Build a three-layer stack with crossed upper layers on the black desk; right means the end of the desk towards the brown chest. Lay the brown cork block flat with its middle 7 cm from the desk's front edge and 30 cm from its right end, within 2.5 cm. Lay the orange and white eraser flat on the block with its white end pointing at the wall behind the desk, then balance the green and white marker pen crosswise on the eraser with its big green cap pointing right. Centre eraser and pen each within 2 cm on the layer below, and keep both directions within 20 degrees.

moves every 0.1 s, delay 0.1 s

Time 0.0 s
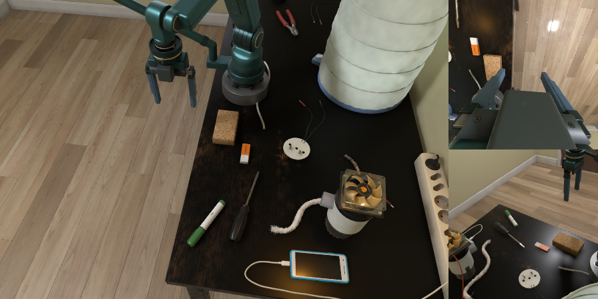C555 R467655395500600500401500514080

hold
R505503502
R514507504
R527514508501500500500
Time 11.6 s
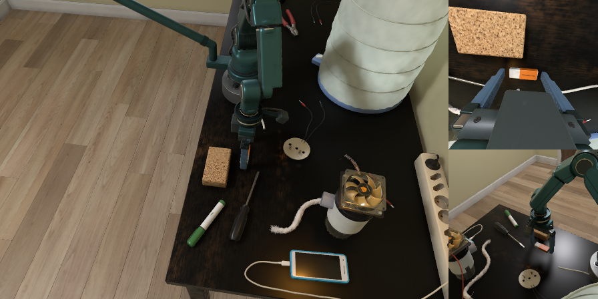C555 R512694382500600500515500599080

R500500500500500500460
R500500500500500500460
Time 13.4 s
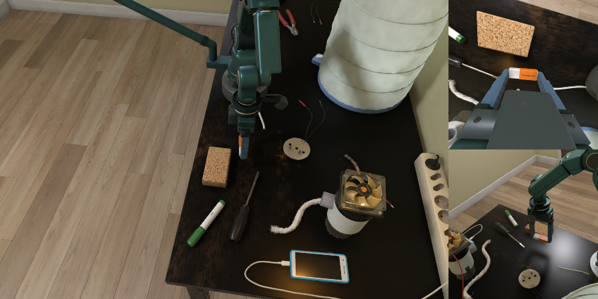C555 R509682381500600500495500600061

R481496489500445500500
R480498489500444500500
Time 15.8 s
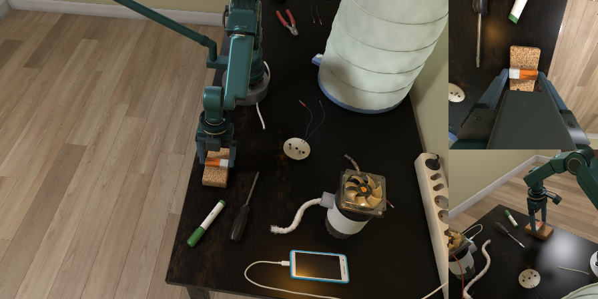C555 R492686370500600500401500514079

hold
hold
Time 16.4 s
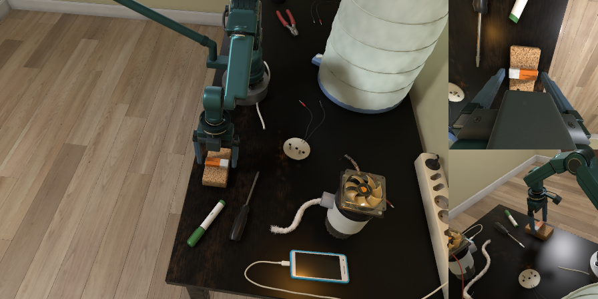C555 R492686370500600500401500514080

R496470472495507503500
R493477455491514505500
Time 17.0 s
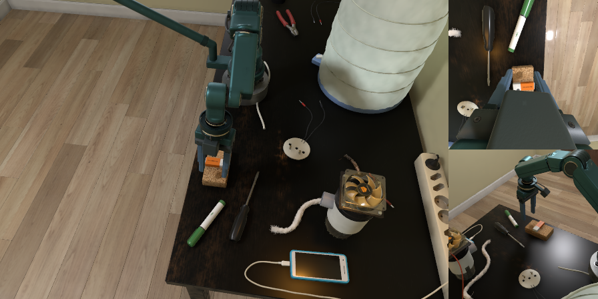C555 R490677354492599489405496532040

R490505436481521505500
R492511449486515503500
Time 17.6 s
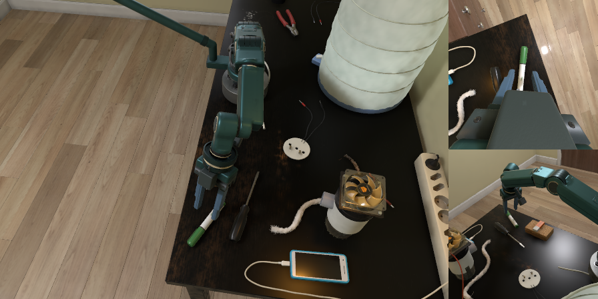C555 R487680331480594471417500556037

hold
hold
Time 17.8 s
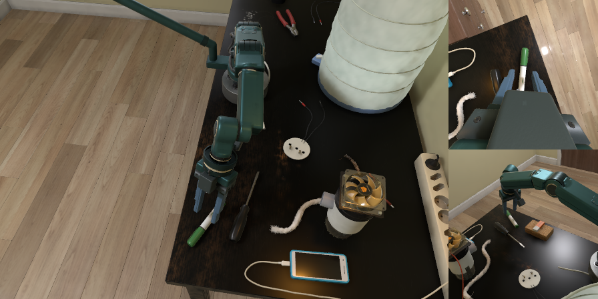C555 R486681330480594471417500556037

hold
R500507500
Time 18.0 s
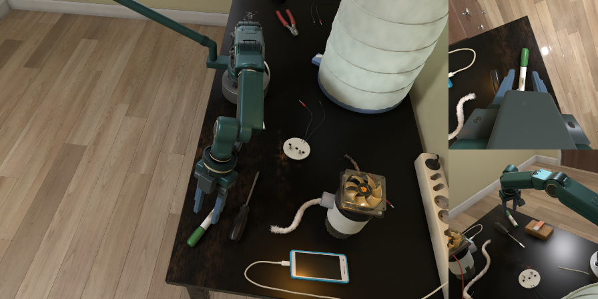C555 R486681330480593471417500556037

R500514500500501500500
R500523500
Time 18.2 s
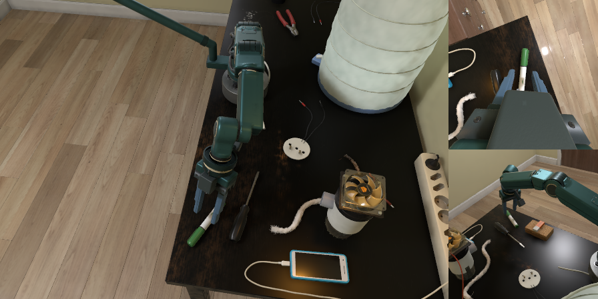C555 R486681330480593471417500556037

R500528500
R500527501500501500500
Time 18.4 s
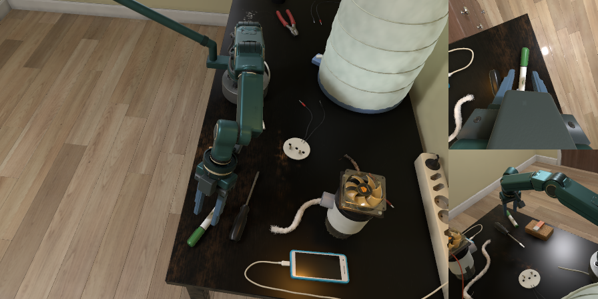C555 R486684330480593471418500557037

R500523501
R500516500
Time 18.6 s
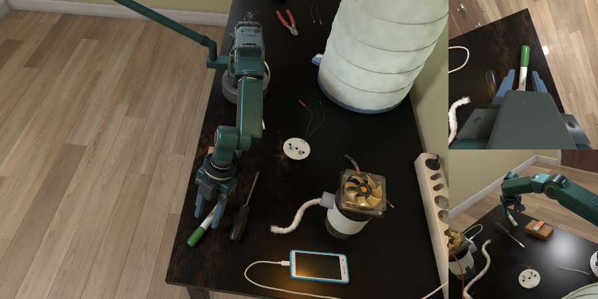C555 R486689330480594471418500557037

R500510500
R500505500
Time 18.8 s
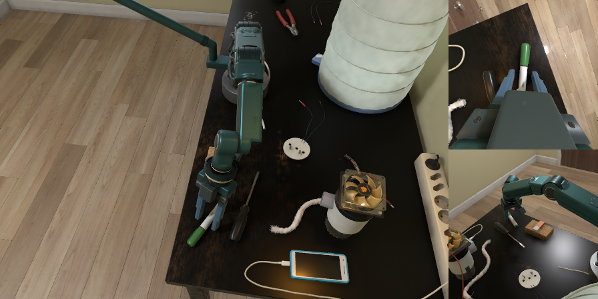C555 R486692330480594471418500558037

hold
hold
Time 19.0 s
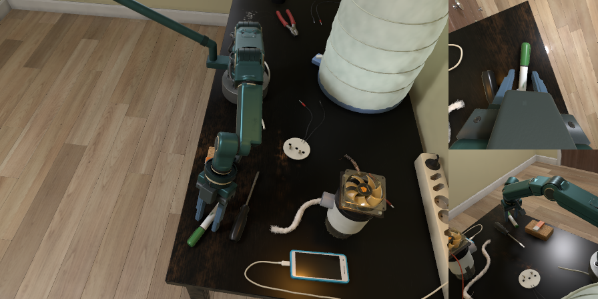C555 R486693330480593471418500558037

R500500500500500500462
hold
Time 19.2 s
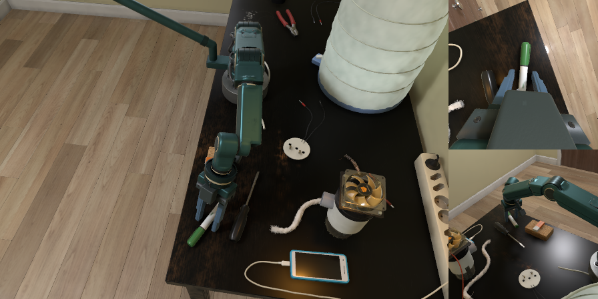C555 R486693330480593471418500558037

hold
hold
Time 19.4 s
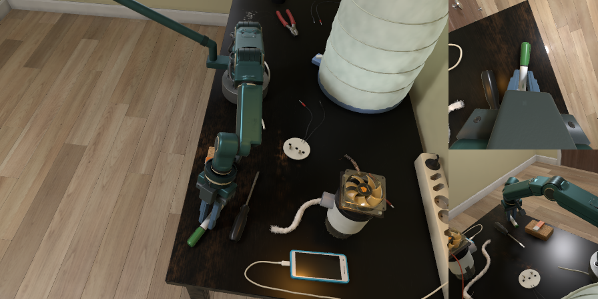C555 R486693330480593471418500558016

hold
hold
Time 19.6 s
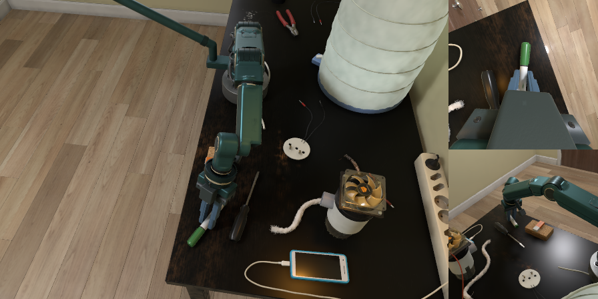C555 R486693330480594471418500558015

R500490500
R500478501
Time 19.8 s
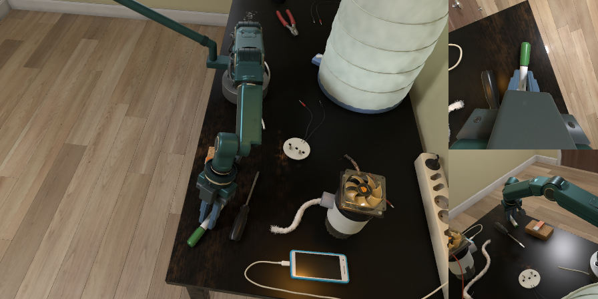C555 R486693330480594471418500558015

R500461504500499500500
R501452510500498500500
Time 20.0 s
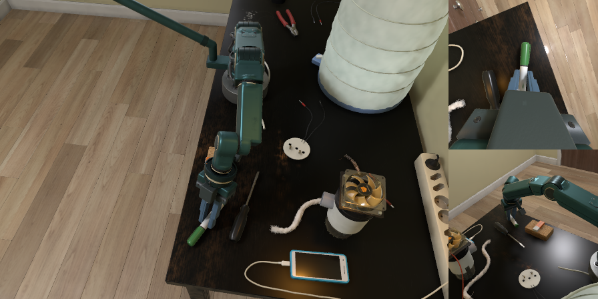C555 R486691330480593471418500558015

R503458520500494500500
R505472530501490500500
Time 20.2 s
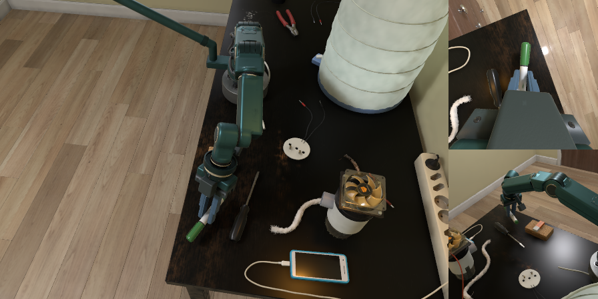C555 R486684331480593471418500557015

R506485537501486500500
R507492544501483500500
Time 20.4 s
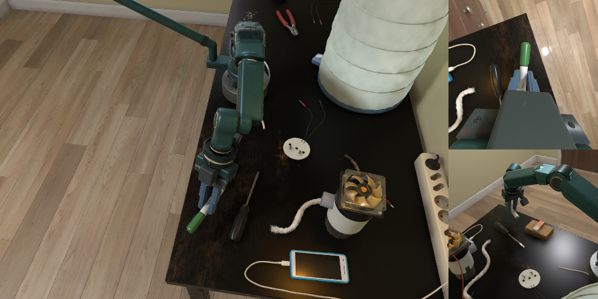C555 R487678334481593470416500554015

R508496552501479500500
R509499559501477500500
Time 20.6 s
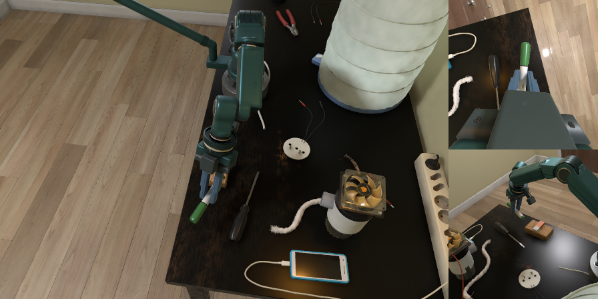C555 R488677340484593468411500547015

R510501564501475500500
R511503565500477500500
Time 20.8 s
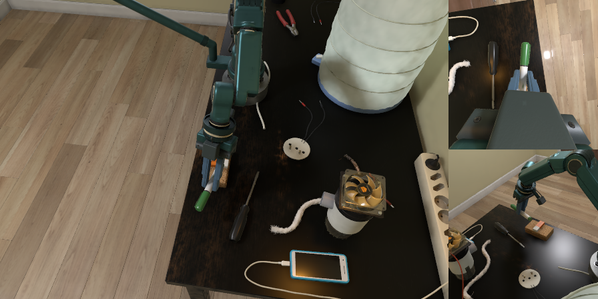C555 R489676348487593467407500536015

R509506557500482500500
R507510545
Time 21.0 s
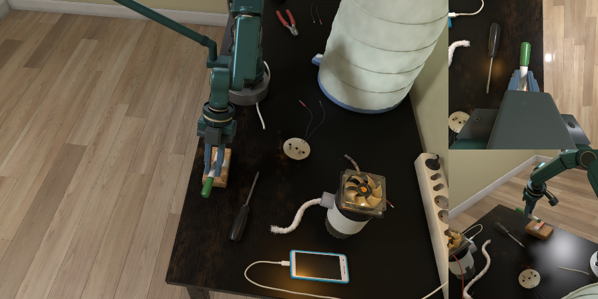C555 R490676358492593465403500524015

R505509529
R503506515501498500500
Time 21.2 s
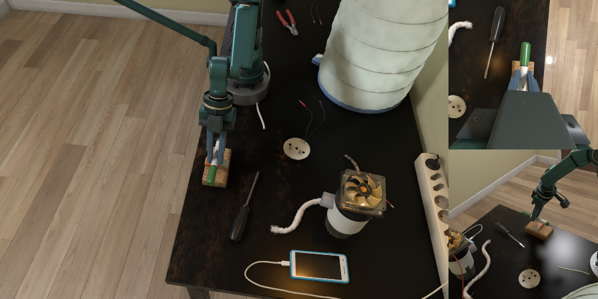C555 R492677366494593464401500516015

hold
hold
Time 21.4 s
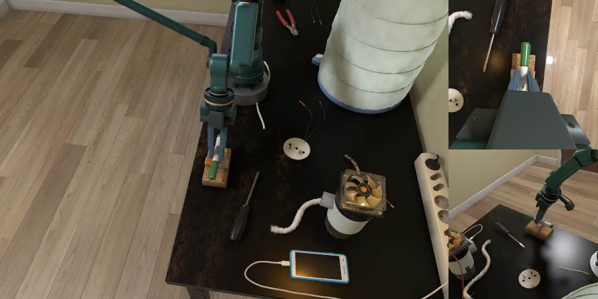C555 R492679369495593464401500515015

hold
hold
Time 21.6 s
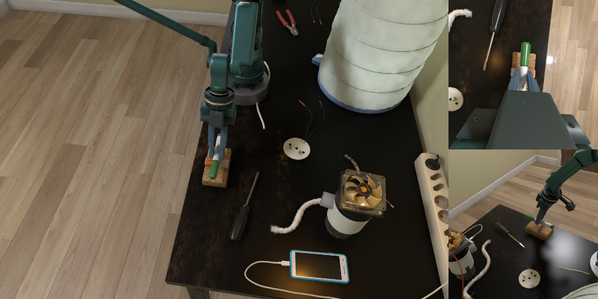C555 R492679370495593464401500514015

R500504500
R500508500
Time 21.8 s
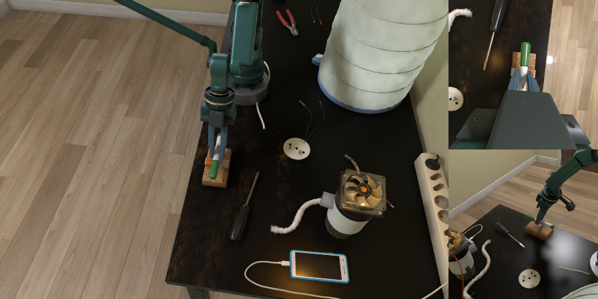C555 R492679370495593464401500514015

R500510500
R500510499
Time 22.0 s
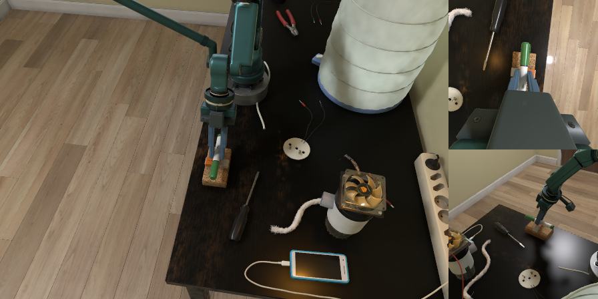C555 R492680370495593465401500514015

R500508500
R500506500
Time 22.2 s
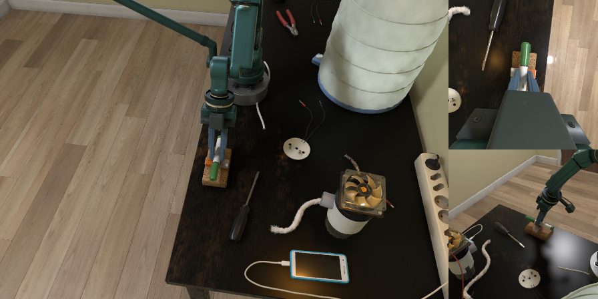C555 R492681370495593465401500514015

hold
hold
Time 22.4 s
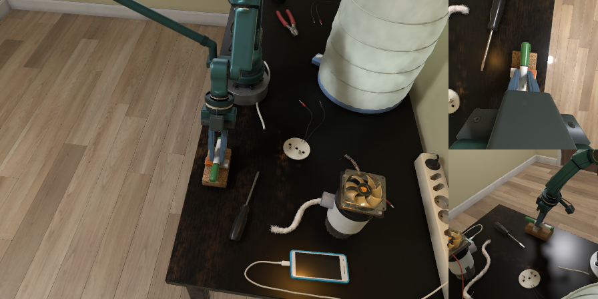C555 R492682369495593464401500514015

hold
hold
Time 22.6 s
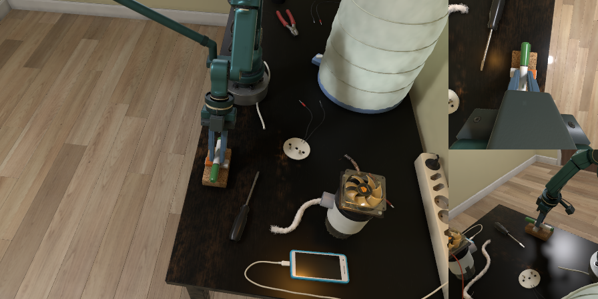C555 R492683370495593464401500514015

R500500500500500500540
R500500500500500500540
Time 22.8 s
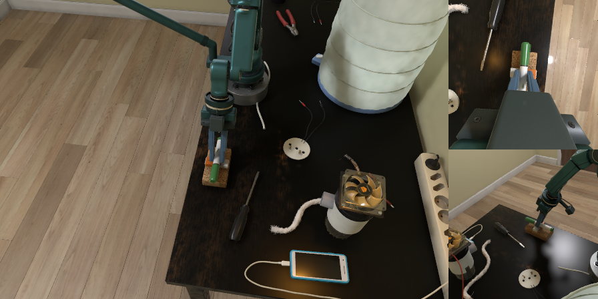C555 R492683370495593464401500514015

R500500500500500500540
R500500500500500500525
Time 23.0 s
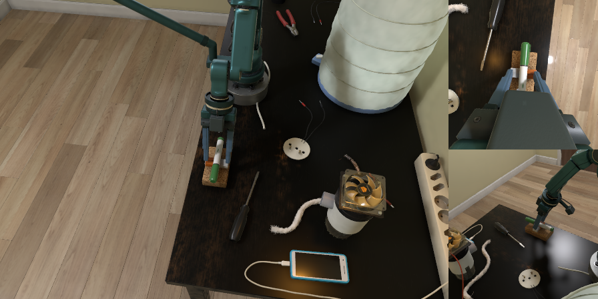C555 R492683370495593464401500514055

hold
hold
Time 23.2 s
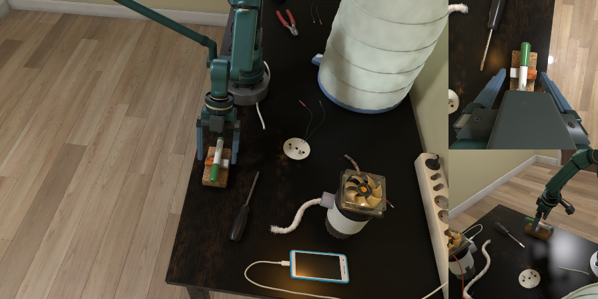C555 R492683370495593464401500514080

R500497500
R500491500
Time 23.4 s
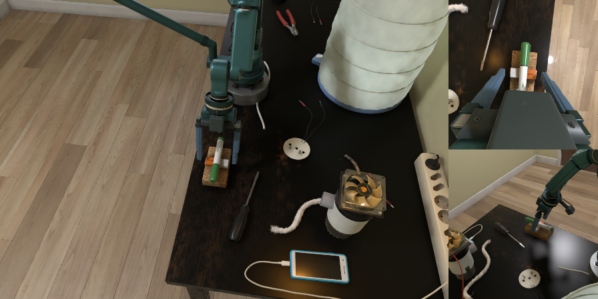C555 R492683370495593464401500514080

R500480500
R500469500
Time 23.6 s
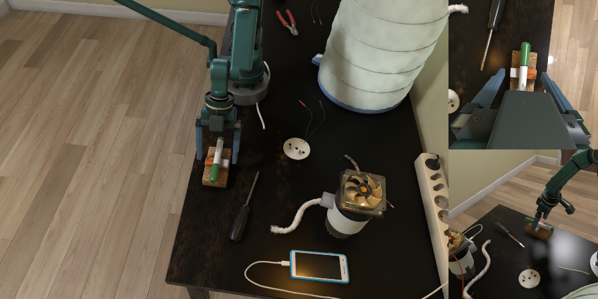C555 R492682370495593464401500514080

R500460502
R501455505
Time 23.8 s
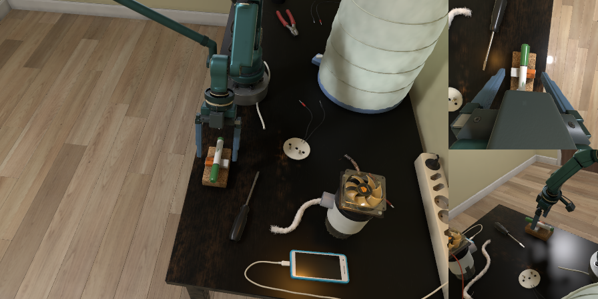C555 R492678370495593464401500514080

R502457508
R502464509
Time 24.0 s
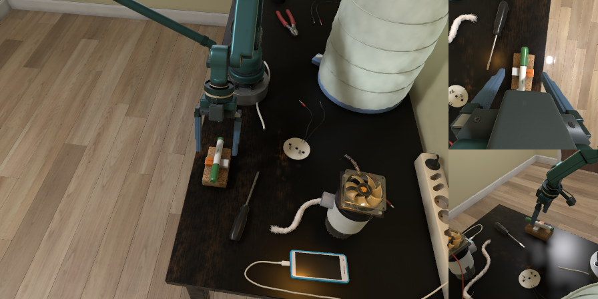C555 R492672370495593464401500514080

R502474507
hold
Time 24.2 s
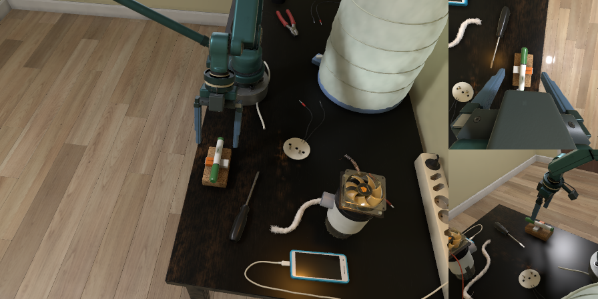C555 R493665371495593464401500514080

hold
hold
